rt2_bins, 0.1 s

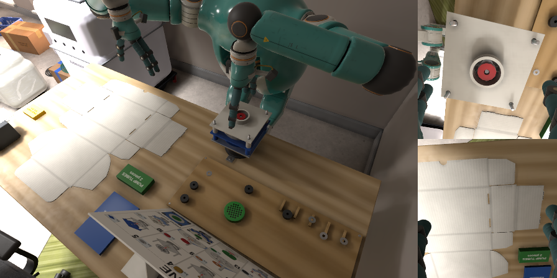R 439 -220 957, 0 0 -100, 0 100 0, 126, tips 0 -75 146, 12 74 147, -12 74 147. L 416 150 925, -1 0 -100, 99 16 -1, 126, tips 0 74 146, 12 -73 147, -12 -73 147. Base. Camera 882 392 1406, -51 -40 -77, -55 83 -7

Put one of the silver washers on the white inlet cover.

0 128 128 128 128 128 128 0 128 128 128 128 128 128 128 128 128 129 128 128 128 128 128 1 128 125 128 128 131 128 128 131 128 128 128 128
